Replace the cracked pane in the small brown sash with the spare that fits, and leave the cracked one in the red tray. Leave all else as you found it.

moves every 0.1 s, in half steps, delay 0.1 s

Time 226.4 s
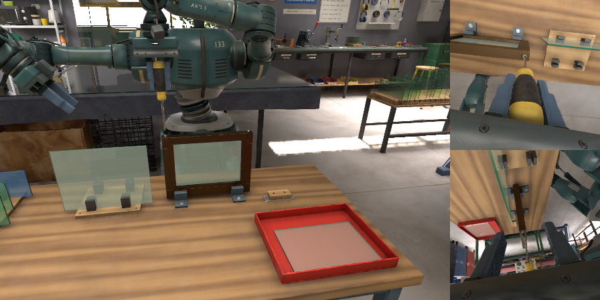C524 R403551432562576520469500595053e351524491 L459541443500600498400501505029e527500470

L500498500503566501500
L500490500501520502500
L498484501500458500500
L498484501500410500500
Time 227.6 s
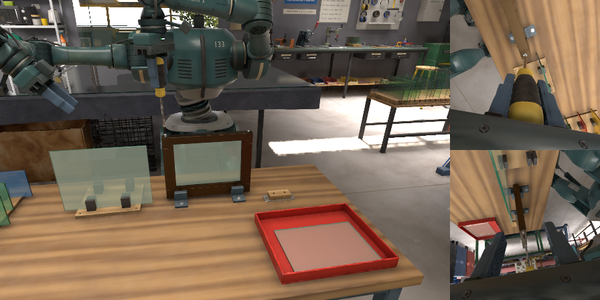C524 R403551432562575520469500595053e351524491 L458538442502600500481500402029e525493473

L501500497498382501500
L501500497500382500500e496482512
L502500499500384500500
L502498499498382501500e499478513
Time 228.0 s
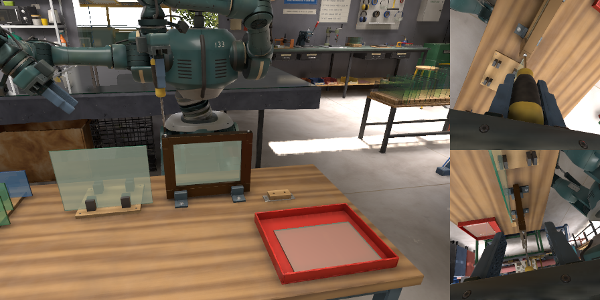C524 R403551432562575520469500595053e351524491 L458538442501600501553501416029e524491475

L502498499498382501500
L502498499499384503500e501478513
L503500501499384503500
L503498501498382501500e498476518
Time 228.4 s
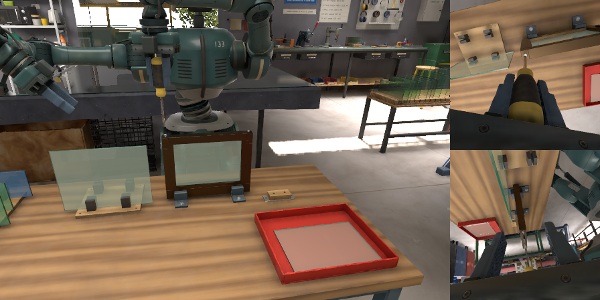C524 R403551432562575520469500595053e351524491 L459538442499600502599501485029e524487478

L501498502498382501500
L500498500498384501500e498488508
L501500502500384500500
L501500502501390502500e503498501
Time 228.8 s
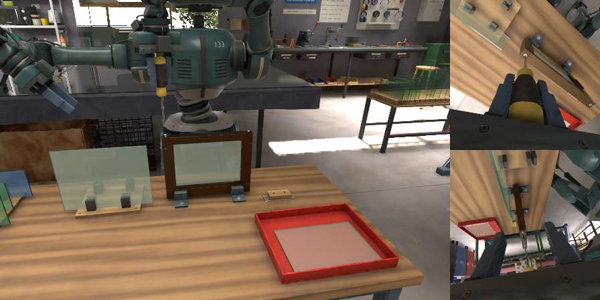C524 R403551432562575520469500595053e351524491 L459538442499600501569500573029e523482481

L498500501498430501500
L500500500
L500500500500496500500
hold
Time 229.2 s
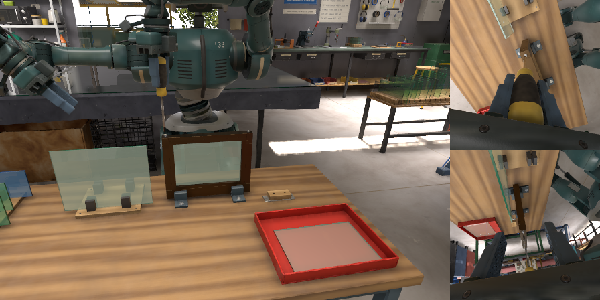C524 R403551432562575520469500595053e351525491 L459538442498600500543501590029e524482481

hold
L501504502
L501510502
L503516501
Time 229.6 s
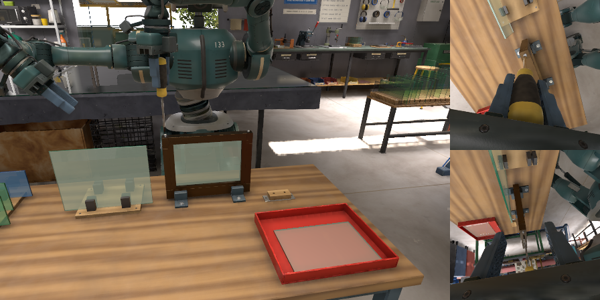C524 R403551432562575520469500595053e351525491 L459539442498600500543500590029e524482481

L502518499500508500500
L500514500500548500500
L499506498502592499500
L499506498502614499500e504526481
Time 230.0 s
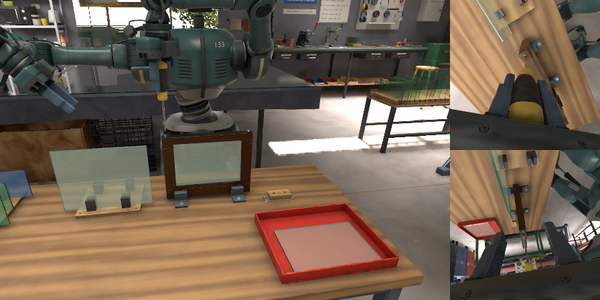C524 R403551432562576520469500595053e351524491 L459541442498600500570501571029e526485478

L499506498502618499500
L498506501502618499500
L498506501502618499500e502526484
L498506501502618499500
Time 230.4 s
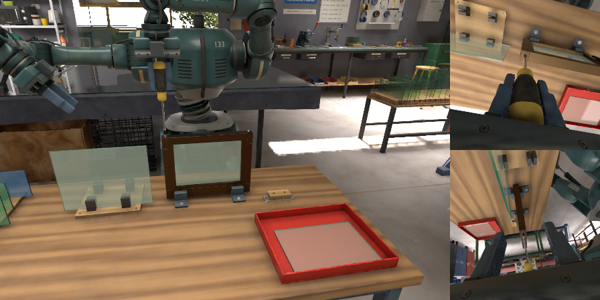C524 R403551432562576520469500595053e351524491 L459541442499600501600501505029e526489476

L498506501502618499500e497522488
L498506501503618498500
L498508501503618498500e498520489
L499508503503620498500e499518491
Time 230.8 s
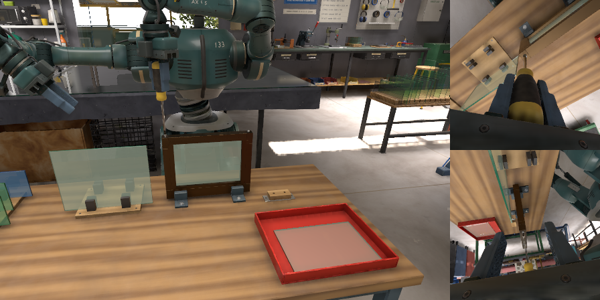C524 R403551432562575520469500595053e351525491 L459541442500600501570500428029e526493473

L499508503502620499500e501520490
L499508503502620499500e501522490
L499508503503618498500e499520491
L499508503503618498500e500518493
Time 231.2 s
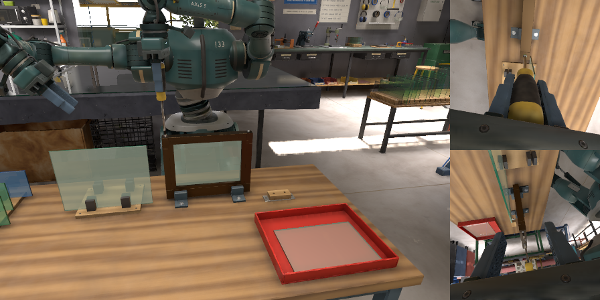C524 R403551432562576520469500595053e351524491 L459541442501600500491500400029e526497472

L500508504502618499500e502516492
L502508503502618499500e503520491
L501508502503620498500e502520492
L501508502503620498500e502520492
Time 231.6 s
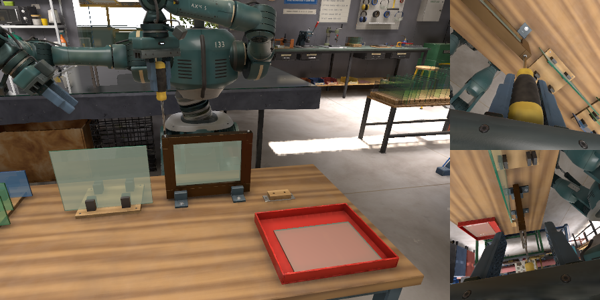C524 R403551432562576520469500595053e351524491 L459541442500600498413499451029e527501470

L501508502503618498500e503518493
L501508502503618498500e505510497
L501506502503612498500e506498501
L501498502502572499500
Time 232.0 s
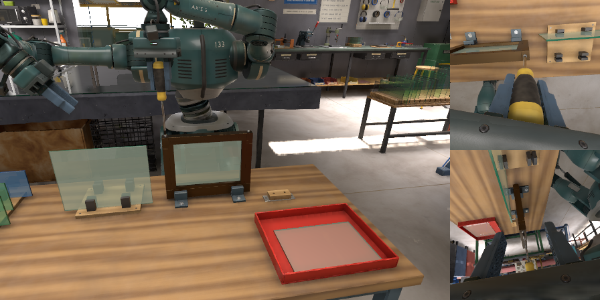C524 R403551432562576520469500595053e351524491 L459541443500600498403500523029e527502469

L501490502503520501500
L501484502503458501500
L500486500500410500500e494478509
L499492498499388498500e493476512
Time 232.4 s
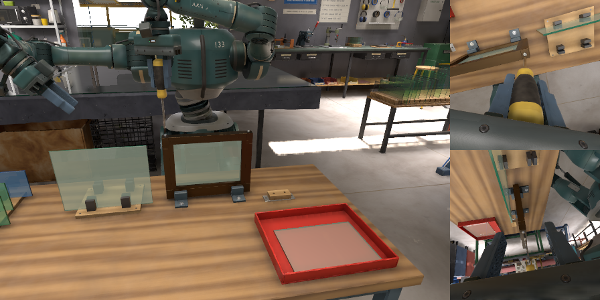C524 R403551432562575520469500595053e351524491 L459539443500600499402500521029e527501470

L497496499498384501500e494480509
L497498499498382501500
L499500498498382501500e495484508
L499500498500384500500
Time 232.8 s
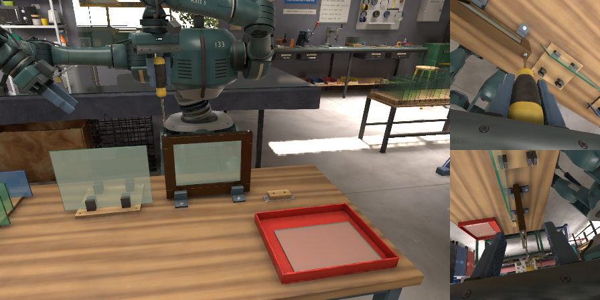C524 R403551432562575520469500595053e351524491 L459539442501600499427500432029e526496472

L499500498500384500500e495482510
L500498500498384501500
L502498499498382501500
L502500499500382500500e498482511
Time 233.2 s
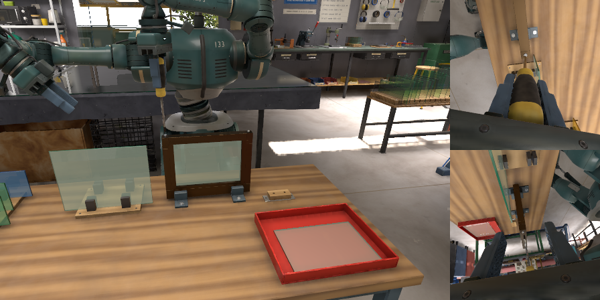C524 R403551432562575520469500595053e351524491 L459538442501600500503500400029e525492474

L501500497500382500500
L501498497498384501500
L502500499498384501500
L502500499498384501500
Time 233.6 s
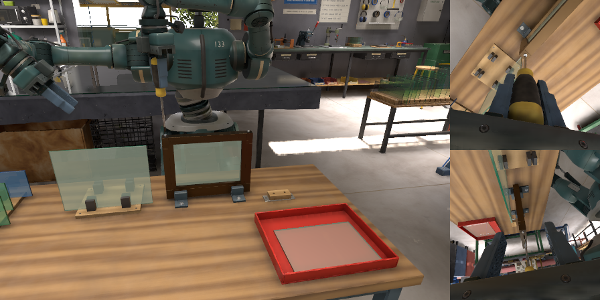C524 R403551432562575520469500595053e351524491 L459538442501600501570501429029e524490475

L502498499498382501500e499478513
L503498501501382502500
L501498502499384503500e498474518
L501500502498384501500
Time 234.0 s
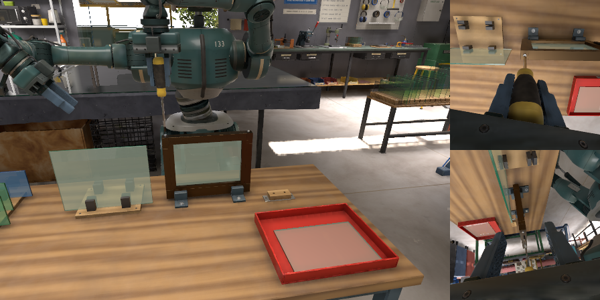C524 R403552432562575520469500595053e351524491 L459539442499600502598501517029e524485479

L501498502500384500500
L501500502500382500500e502492506
L500500500498390501500
L500500500498430501500
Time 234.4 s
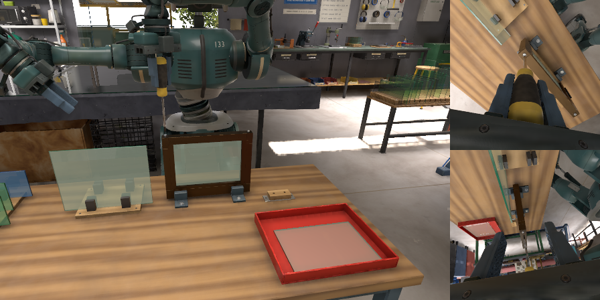C524 R403551432562575520469500595053e351524491 L459539442498600501553500585029e524482481

hold
L500500500500496500500
hold
L500502500
L500514500500502500500
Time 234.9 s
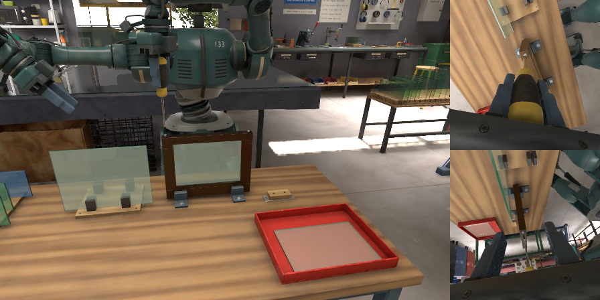C524 R403551432562575520469500595053e351524491 L459539442498600500543501590029e524481481

L502524499500512500500
L502520499502550499500
L499508498502592499500
L499506498502614499500e504528481
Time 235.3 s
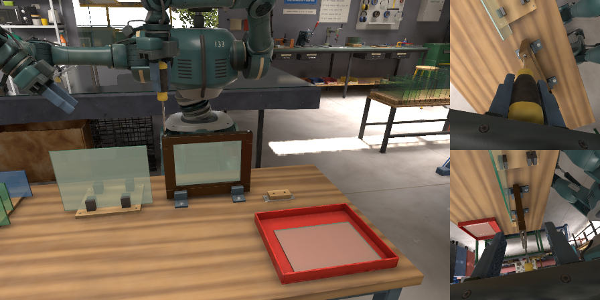C524 R403551432562576520469500595053e351524491 L459541442498600501563501577029e525485478

L499506498502618499500
L500506500502618499500
L500506500502618499500e502524484
L500506500502618499500
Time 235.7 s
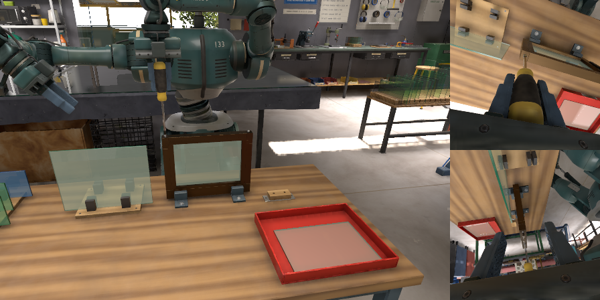C524 R403551432562576520469500595053e351524491 L459541442499600501599501514029e526489476

L498506501502618499500
L498506501502616499500e498522489
L498506501502618499500
L498506501502618499500e497518492
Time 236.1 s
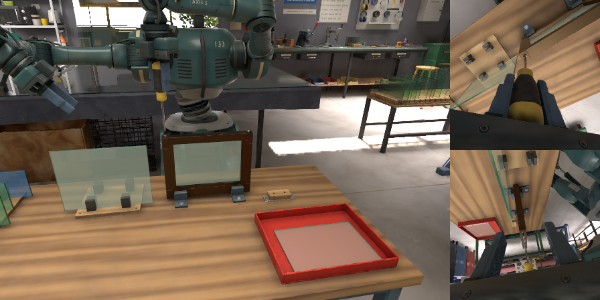C524 R403552432562576520469500595053e351524491 L459541442500600501576501435029e526493473

L498506501502618499500
L499508503502618499500
L499508503502618499500e502516492
L499508503502618499500e500514493
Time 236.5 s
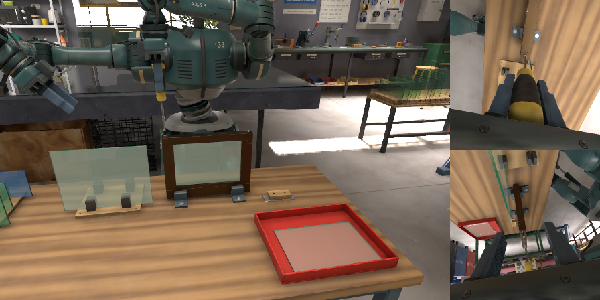C524 R403551432562575520469500595053e351525491 L459541442501600500501500400029e526497472

L499508503502618499500e502516492
L499508503502620499500e502518492
L501508502502620499500e502516492
L501508502502618499500
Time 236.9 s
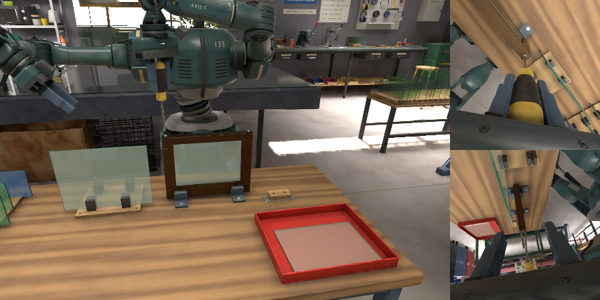C524 R403551432562576520469500595053e351524491 L459541442501600499419500442029e526500470

L501508502502618499500
L501508502503618498500e503518493
L501506502503610498500e503498501
L501498502502572499500
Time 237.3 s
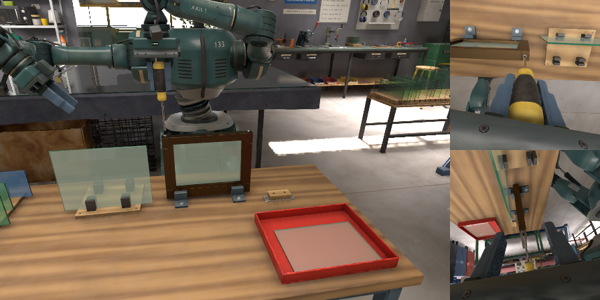C524 R403551432562576520469500595053e351524491 L459541442500600498401500513029e527503469

L501490502503520501500e499484506
L500484500503458501500
L498484501500410500500
L498492501500388500500e494482509
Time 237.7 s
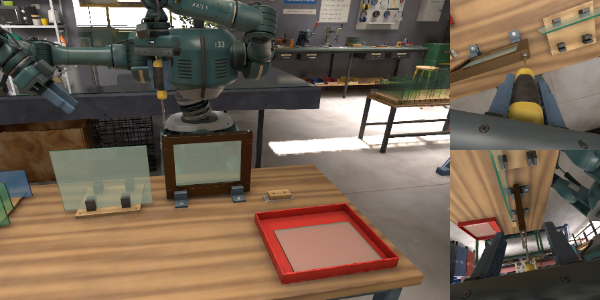C524 R403551432562575520469500595053e351524491 L459540442500600499405500530029e527500470

L499498498498384501500e497480509
L499498498498384501500
L499498498500384500500e494482509
L499500498500384500500
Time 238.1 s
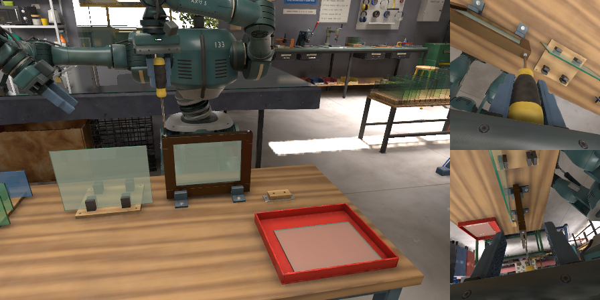C524 R403551432562575520469500595053e351525491 L459539442500600499414500450029e526496472

L500500500500384500500
L500500500500384500500e497482509
L501498497498382501500
L501498497497382499500
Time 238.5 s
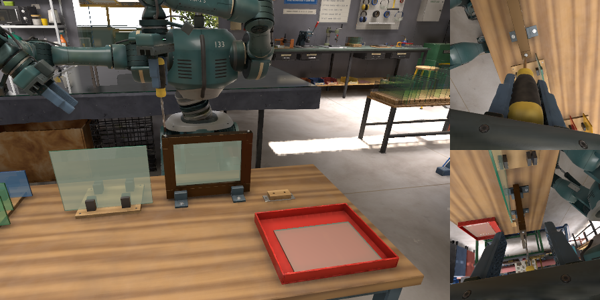C524 R403551432562575520469500595053e351524491 L459539442501600501491501400029e525492474

L502500499500384500500
L500500500500384500500
L502500499500384500500e499482513
L502498499498384501500
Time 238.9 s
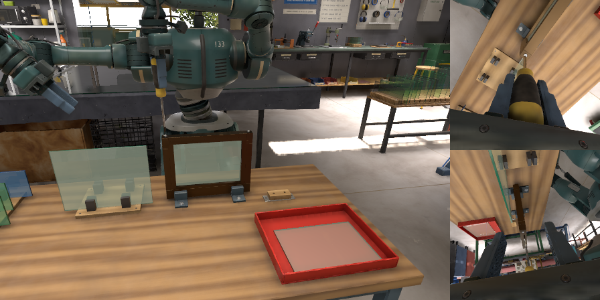C524 R403551432562575520469500595053e351524491 L459539442501600502562501421029e525490475

L502498499498382501500e500476514
L502500499498382501500
L502500499498384501500e496476517
L501498502499384503500
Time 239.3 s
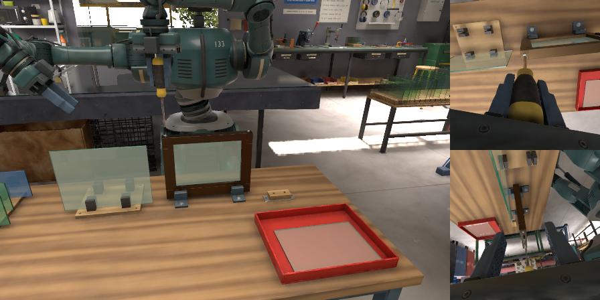C524 R403551432562575520469500595053e351524491 L459539442500600502600500495029e524486478

L501498502499384503500
L501500502500382500500e502494506
L501500502500390500500
L500500500500430500500
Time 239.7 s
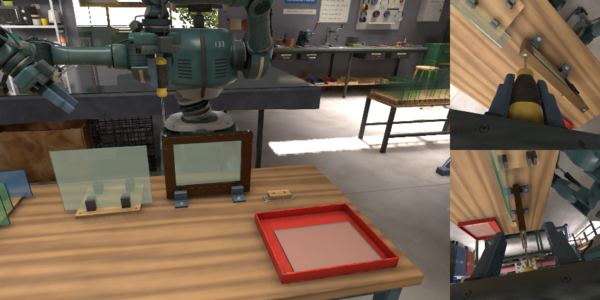C524 R403551432562575520469500595053e351524491 L459539442498600501562500579029e524482481

L500498500
hold
L500500500500500500500
hold
L500502500
L500514500
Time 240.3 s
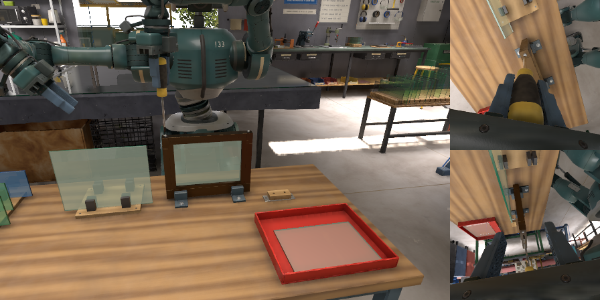C524 R403551432562575520469500595053e351524491 L459539442498600501544500590029e524481481

L500524500500510500500
L500518500500550500500
L500508500500590500500e508522483
L499506498502612499500e506524484
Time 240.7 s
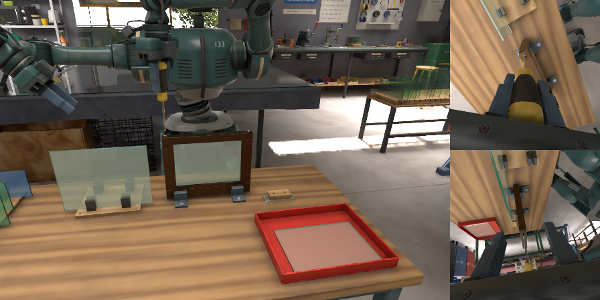C524 R403551432562576520469500595053e351524491 L459542442498600500556500583029e525483480

L499506498502618499500
L499506498502618499500
L500506500502618499500e504526483
L498506501502618499500
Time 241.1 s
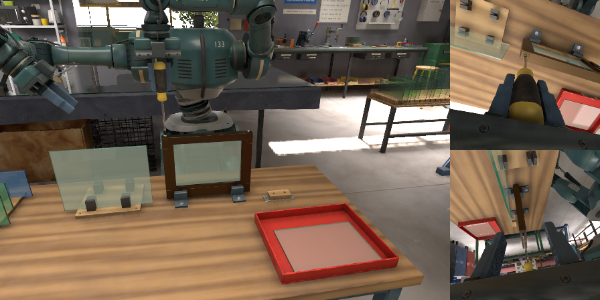C524 R403551432562576520469500595053e351524491 L459541442499600501600501504029e526490475

L498506501502618499500e500522488
L498506501502618499500
L498506501502618499500e500522488
L498506501502618499500
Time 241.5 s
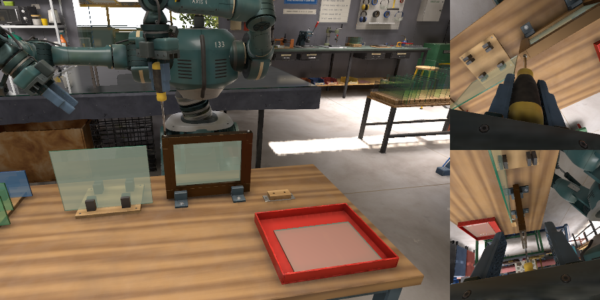C524 R403551432562576520469500595053e351525491 L459541442500600501576501435029e526493474

L498506501502618499500e499518491
L498506501502618499500
L499506503502618499500
L499506503502618499500e502516492
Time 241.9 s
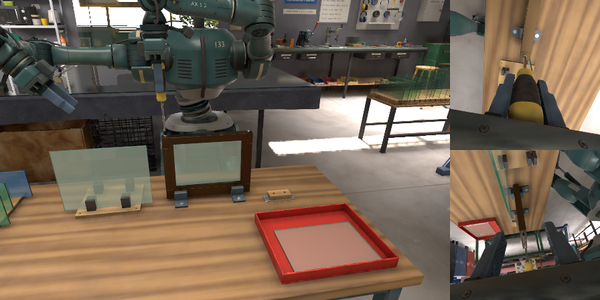C524 R403551432562576520469500595053e351524491 L459541442501600500501500400029e526497472

L499508503502618499500
L499508503502618499500
L499508503502618499500e503516493
L501508502502618499500e503514493
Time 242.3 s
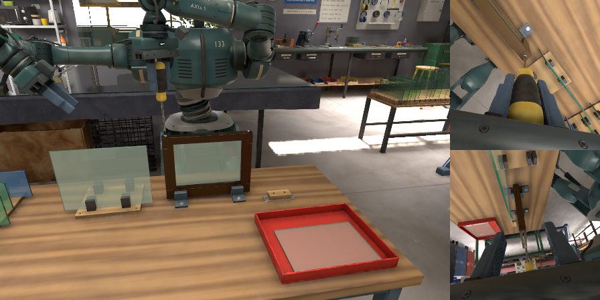C524 R403551432562576520469500595053e351524491 L459541442501600499425500433029e526500470

L501508502502618499500e506516494
L501508502502620499500e505518492
L501506502503610498500e504516495
L501498502503570501500
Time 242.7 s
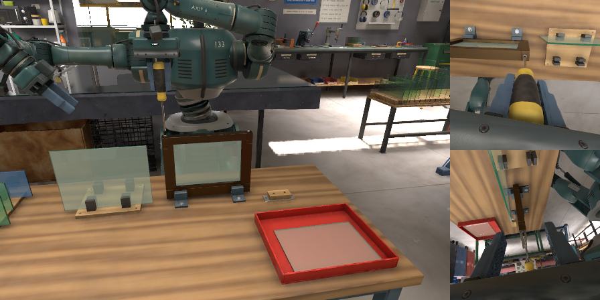C524 R403551432562576520469500595053e351524491 L459541443500600498401500513029e527502469

L501490502503520501500e502484506
L498484501503460501500e496468512
L498484501500410500500e492468513
L497492499498388501500e495476510
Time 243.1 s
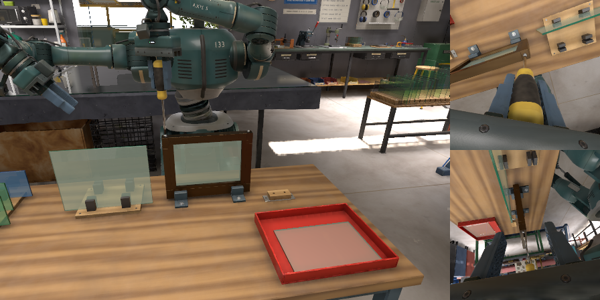C524 R403551432562575520469500595053e351524491 L459539443500600499402500521029e527499471

L499498498498384501500e494482509
L499498498500384500500
L499498498500384500500e494484509
L499500498500384500500
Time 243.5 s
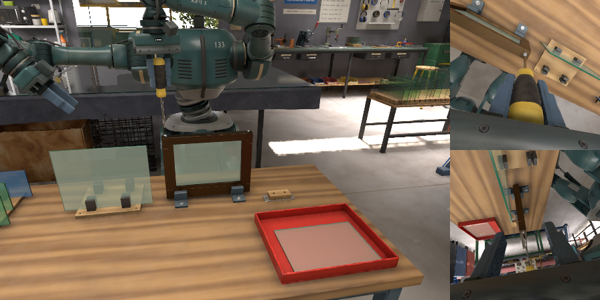C524 R403551432562575520469500595053e351525491 L459539443500600499414500450029e526496472

L500500500498384501500e497482509
L502500499498384501500
L501498497500382500500e495480510
L501498497500382500500
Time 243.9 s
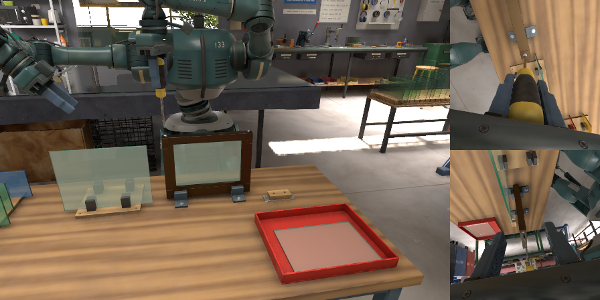C524 R403552432562575520469500595053e351525491 L459539442501600500481500402029e525493474

L501498497498384501500
L502500499498384501500
L502500499501384502500
L502500499501384502500e499480513
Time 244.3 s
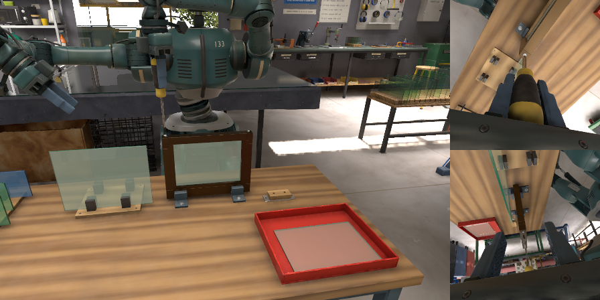C524 R403551432562575520469500595053e351524491 L459539442500600501570501428029e525489476

L503498501498384501500
L503498501498382501500
L501498502500382500500e495478518
L500500500500384500500
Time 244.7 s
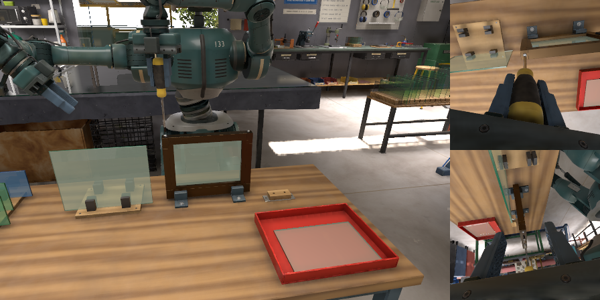C524 R403551432562575520469500595053e351524491 L459539442499600501600501495029e525485478

L500500500498384501500
L503500501498384501500e505494504
L503498501499392503500
L501500502501430502500
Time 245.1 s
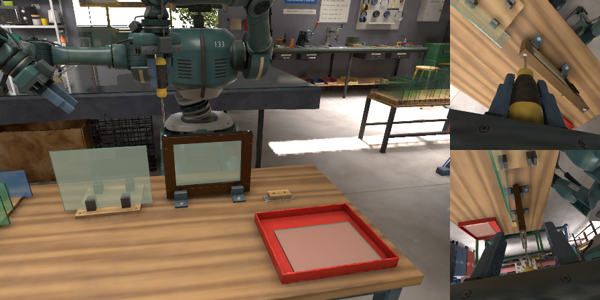C524 R403551432562575520469500595053e351524491 L459539442498600501562501578029e524482481

Le502502499
L498500501500496500500
hold
hold
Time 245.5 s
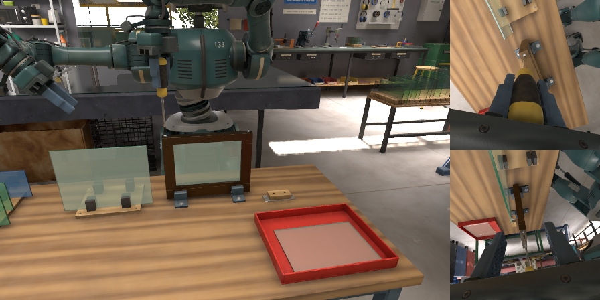C524 R403551432562575520469500595053e351525491 L459539442498600501544500590029e524482481

L500514500
L500526500499508498500
L500522500501548497500
L499508498502592499500
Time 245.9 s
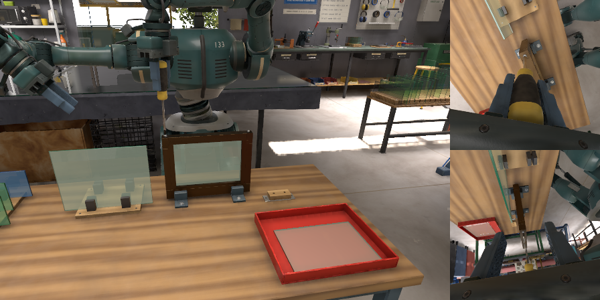C524 R403551432562575520469500595053e351525491 L459542442498600500546501589029e525483480

L499506498502614499500e507526481
L499506498502618499500
L500508500502618499500e502524484
L499508498502618499500e502524484
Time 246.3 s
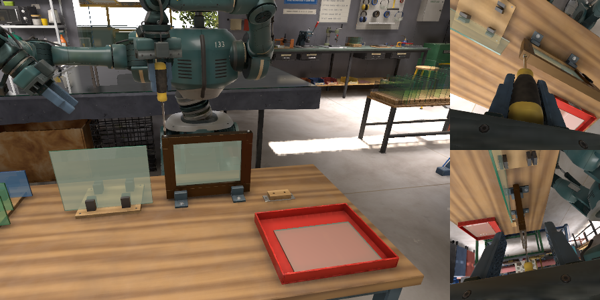C524 R403551432562576520469500595053e351524491 L459542442499600501597501524029e526489476

L500508500502620499500e500524486
L498508501502620499500e500526486
L498508501502618499500e499524487
L498508501503618498500e497522488
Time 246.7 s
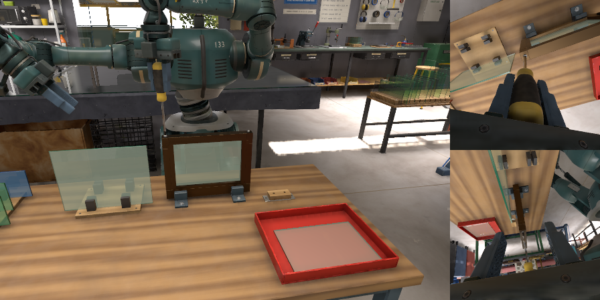C524 R403552432562576520469500595053e351525491 L459542442500600501587501451029e526492474

L498508501503620498500e498522489
L498510501502620499500e501522490
L499510503502620499500e501522490
L499510503502618499500e503520491
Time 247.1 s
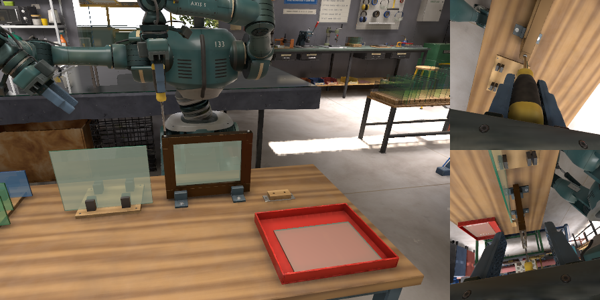C524 R403551432562576520469500595053e351524491 L459542442501600500520500402029e526496472

L499510503502618499500e503520491
L501510502502618499500e503520491
L501510502503618498500e505520492
L501510502503620498500e502518492
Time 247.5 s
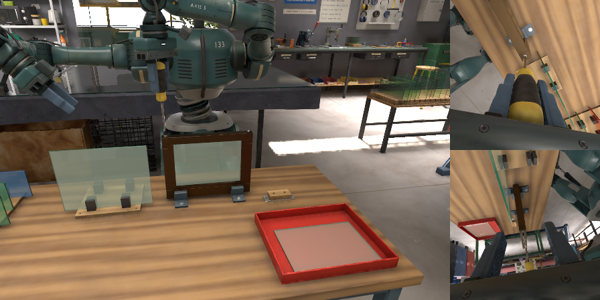C524 R403551432562576520469500595053e351525491 L459542442501600499439499421029e526499471

L501510502502620499500e503520491
L501510502502616499500e505520492
L501512502502594499500e503516493
L500512500502572499500e504512495
